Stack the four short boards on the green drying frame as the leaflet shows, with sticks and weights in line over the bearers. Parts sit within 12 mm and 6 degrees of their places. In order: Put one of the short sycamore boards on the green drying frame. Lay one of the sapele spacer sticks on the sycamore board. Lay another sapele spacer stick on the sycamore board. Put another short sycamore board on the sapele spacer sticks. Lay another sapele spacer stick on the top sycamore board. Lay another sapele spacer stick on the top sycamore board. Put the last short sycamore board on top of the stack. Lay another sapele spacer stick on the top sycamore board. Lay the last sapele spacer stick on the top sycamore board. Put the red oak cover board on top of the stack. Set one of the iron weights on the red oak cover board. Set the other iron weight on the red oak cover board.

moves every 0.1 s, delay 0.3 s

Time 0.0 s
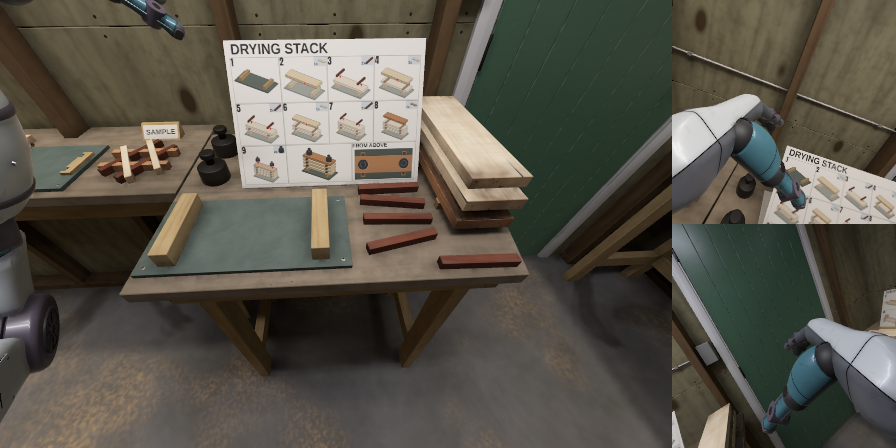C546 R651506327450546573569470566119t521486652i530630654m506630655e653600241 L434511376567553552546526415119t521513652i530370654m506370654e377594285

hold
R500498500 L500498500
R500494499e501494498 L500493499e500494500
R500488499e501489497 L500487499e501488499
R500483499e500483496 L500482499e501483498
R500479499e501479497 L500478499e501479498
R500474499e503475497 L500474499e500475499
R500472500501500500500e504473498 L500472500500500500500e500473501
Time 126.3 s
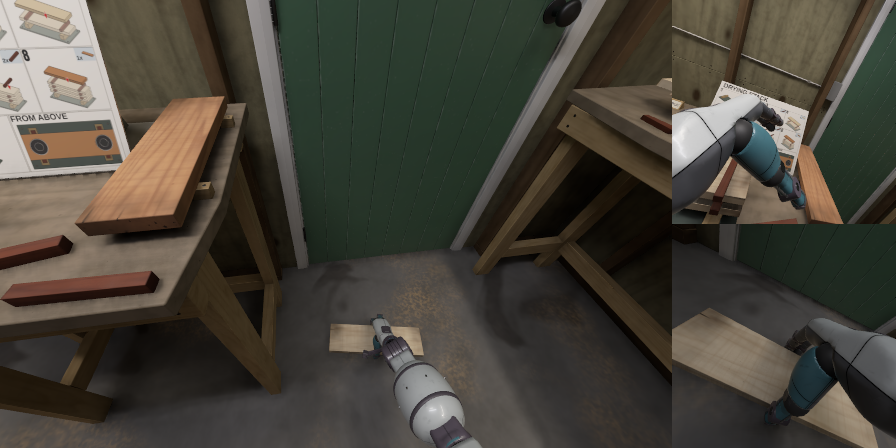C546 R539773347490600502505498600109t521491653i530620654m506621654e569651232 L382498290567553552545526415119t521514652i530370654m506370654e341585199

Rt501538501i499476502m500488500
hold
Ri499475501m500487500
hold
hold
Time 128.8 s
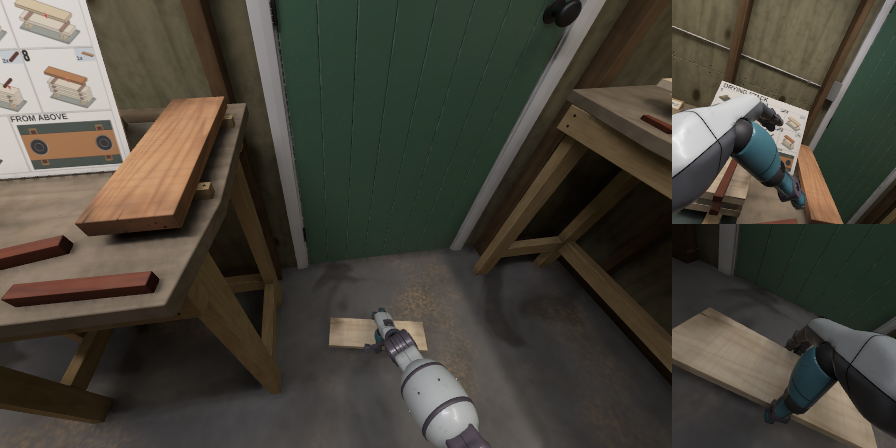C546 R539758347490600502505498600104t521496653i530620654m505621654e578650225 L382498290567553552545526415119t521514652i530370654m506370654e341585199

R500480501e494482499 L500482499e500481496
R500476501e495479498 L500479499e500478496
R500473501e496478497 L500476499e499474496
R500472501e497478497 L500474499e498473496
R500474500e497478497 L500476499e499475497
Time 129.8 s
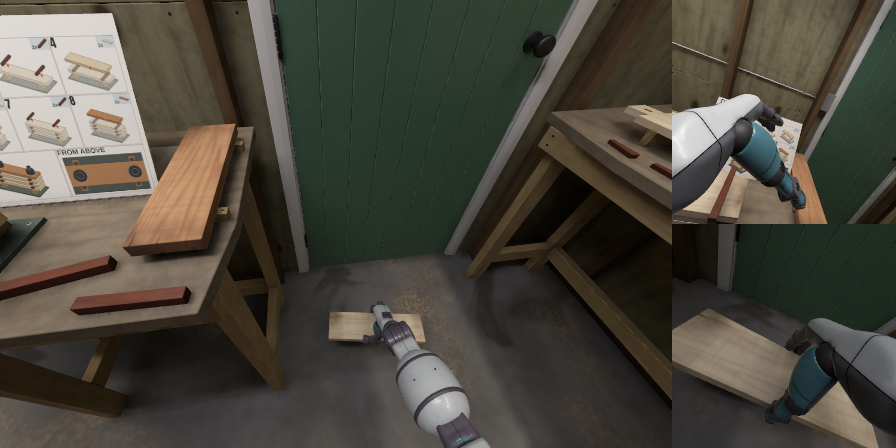C546 R538758354490600502505498600104t520496653i530620655m506621654e572652230 L382498296567552552545527415119t521514652i530370654m506370654e340583202

R500477501e498479499 L500480500e501480498
R500477500500500500500e498479499 L500479499e500479498
R500476500e499480498 L500478499e499478498
R500477500e499481498 L500478500e499478498
R500478500e499481499 L500479500e500480499
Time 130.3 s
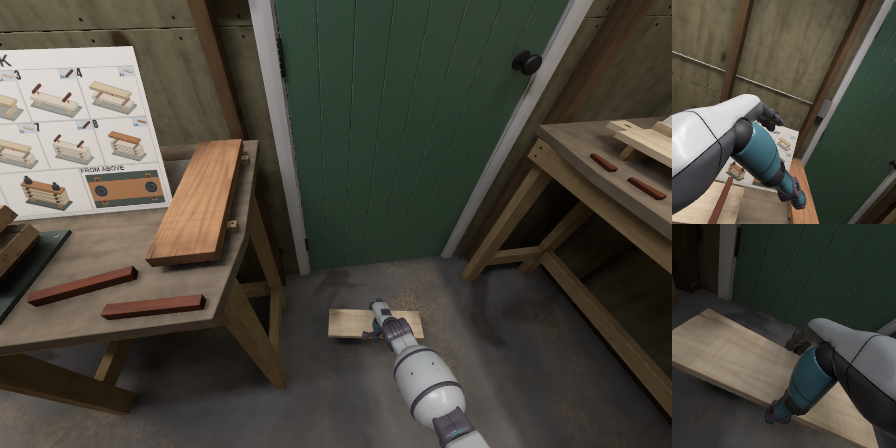C546 R538758358490599503504497600104t521496653i530620655m506621654e571652232 L381499299567552552545527415119t521514652i530370654m506370654e339583204

R500479500e498480499 L500480500e500480499
R500478501t503535501m500488500e498480500 L500480499e501481499
R500477500e499480499 L500479499e500479499
R499477500e499480499 L500479500e500479499
R499476500e499480498 L500478500e500478499
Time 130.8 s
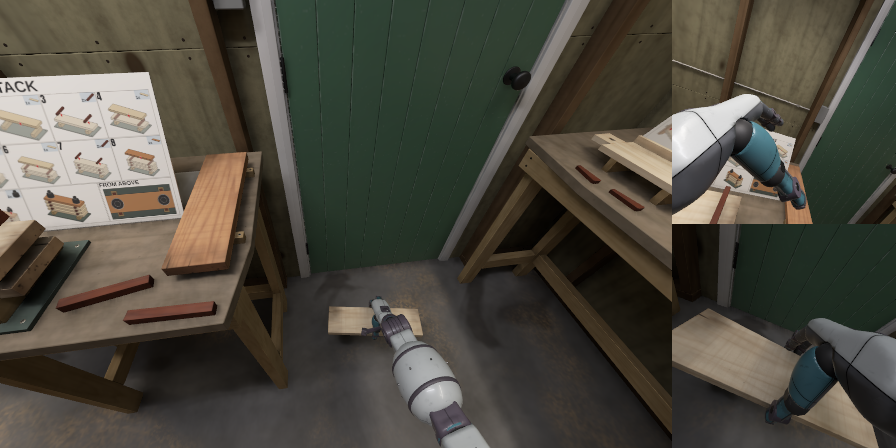C546 R538759361490599503505498600104t521496653i530620655m506621654e569653235 L381499302567552552545527415119t521514652i530370654m506370654e339583206

R500475501e499480498 L500477499e499478499
R500477501e499480499 L500478499e500479499
R500477501e499480499 L500479499e500480499
R500479500e498480499 L499481500501500500500e501482499
R500478500e498480499 L499480500e501481499
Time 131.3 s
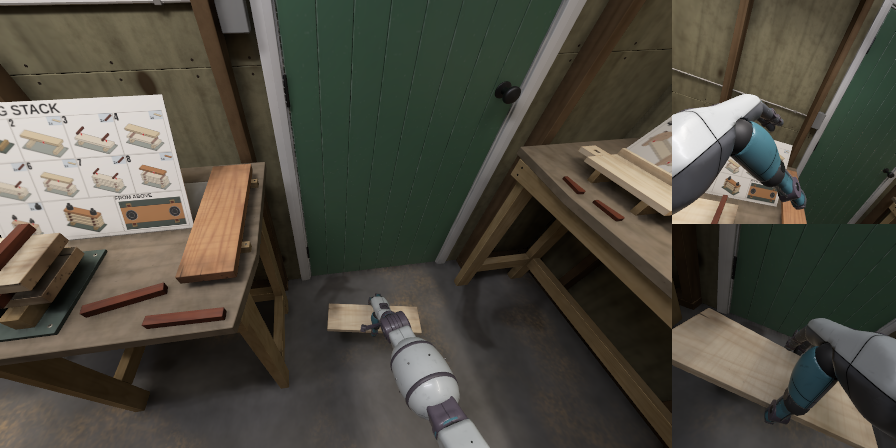C546 R537758364490599503505498600104t522496653i530620655m506621654e568654237 L381499305567552552545527415119t521514652i530370654m506370654e338583208

R500478500e499479499 L500480499e501480500
R501476501e499478500 L500478498e500478500
R501477501e498478500 L500479499e501478499
R500477500e498478499 L500479500e501478499
R500478499e498478499 L500480500e501479499
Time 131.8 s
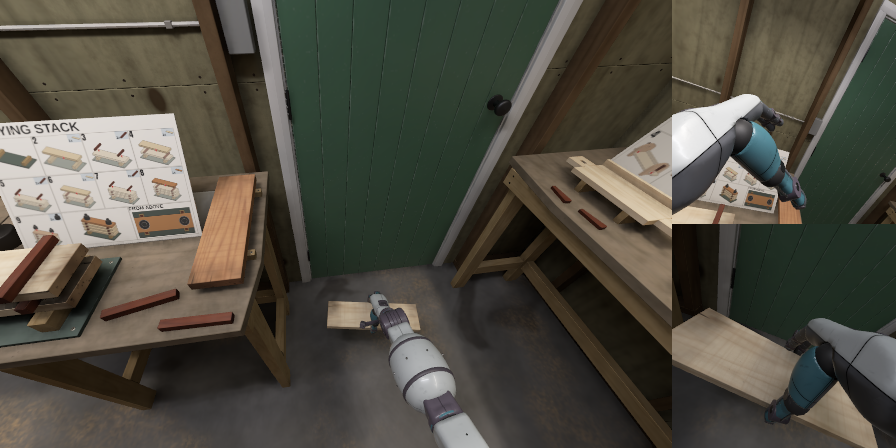C546 R537759367490599503505497600104t522496653i530620655m506621654e567655240 L380499308567552553545528415119t521514652i530370654m506370654e338584211

R500478500e497477500 L500480499e502479499
R500480499e496476501 L500482499e502481499
R500484498e495475502 L500485500e504483498
R500489497e495478502 L500489501e504487498
R500492497e496485501 L500493501499500500500e503490499
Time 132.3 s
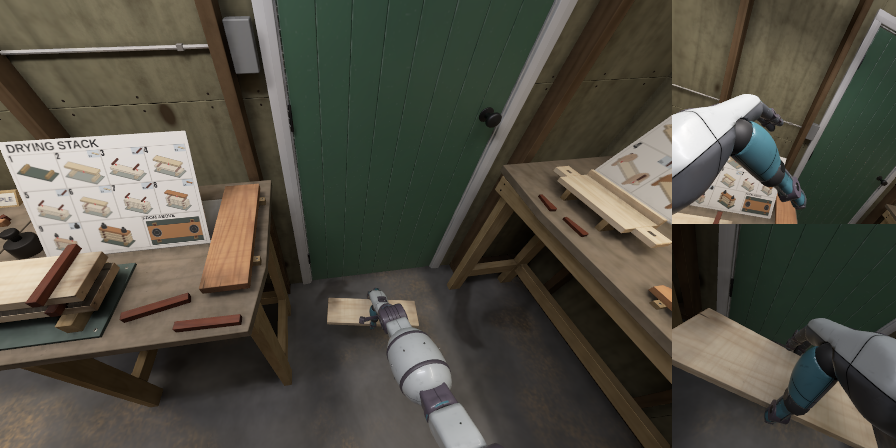C546 R537761372490599503505497600104t522496653i530620655m506621654e565655245 L380501312568552553545527415119t521514652i530370654m506370654e338586215

R500498495499500500500e497494499 L499498501
R500499497 L499500501
hold
hold
hold
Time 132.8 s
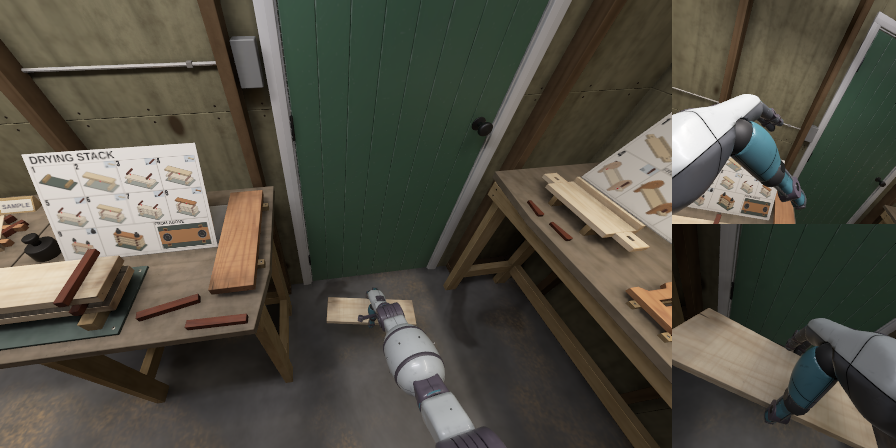C546 R536766374490599502505498600104t522496653i530620655m506621654e562657250 L379506317568552552545526415119t521514652i530370654m506370654e340591219

hold
Re508499502
R501497501e519497505
Re527496508
Re529494510
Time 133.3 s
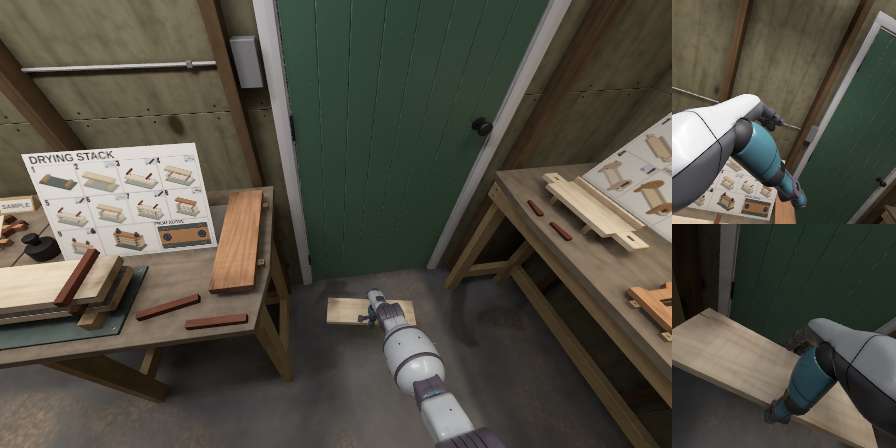C546 R536766374490599502505498600104t522496653i530620655m506621654e563657250 L379506317567552552545527415119t521514652i530370654m506370654e340590219

Re528493512
R501496502e527492514
Re527491515
Re526490516
Re524489518
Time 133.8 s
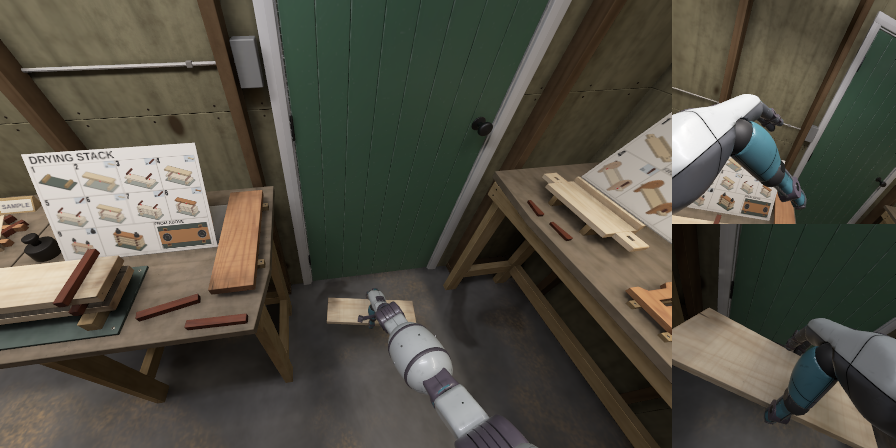C546 R536766374490600502505498600104t522496653i530620655m506621654e576654255 L379506317567552552545527415119t521514652i530370654m506370654e339590219

Re523488519
R501497501500500500500e522487520
Re520487521
R501497501e518486522
Re516485522
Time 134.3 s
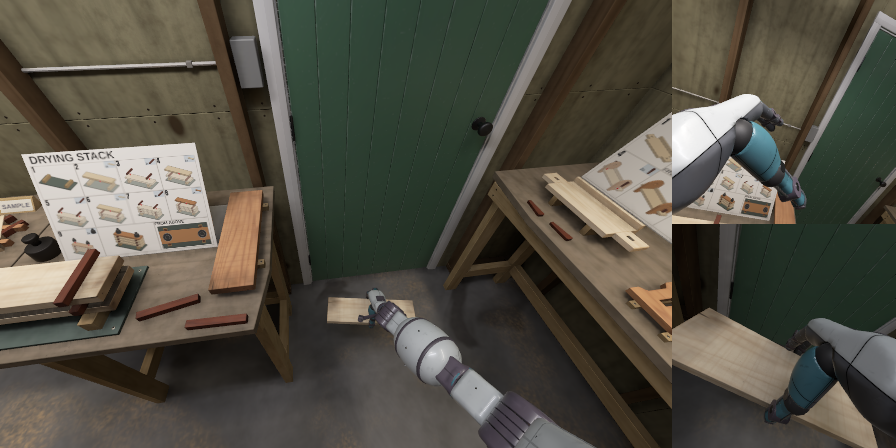C546 R536766374490599502504498600104t522496653i530620655m506621654e588648264 L379506317567552552545527415119t521514652i530370654m506370654e339590219

Re515485523
Re513485524
R501497501e512484524
Re509485522
Re505491514
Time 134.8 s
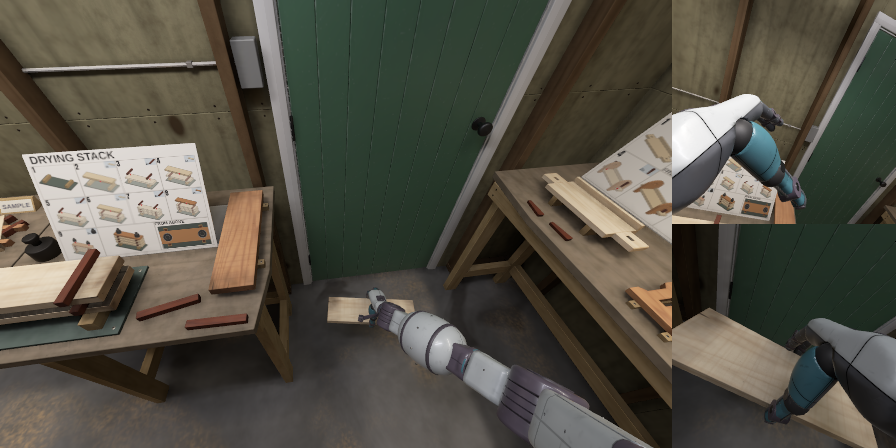C546 R536766374490599502504498600104t522496653i530620655m506621654e595641275 L379506318567552552545527415119t521514652i530370654m506370654e339590219

hold
hold
hold
hold
R500488500
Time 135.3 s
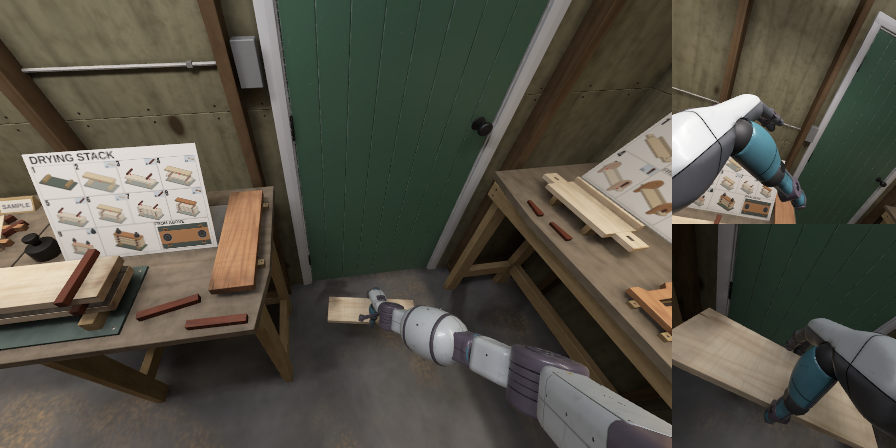C546 R536766374490599502504499600104t522496653i530620655m506621654e597637281 L379506318567552552545527415119t521514652i530370654m506370654e340590219

R500478500e518491502
R500469500e524487503
R500464500e526485503
R500456500e529482503
R500449500e531478504
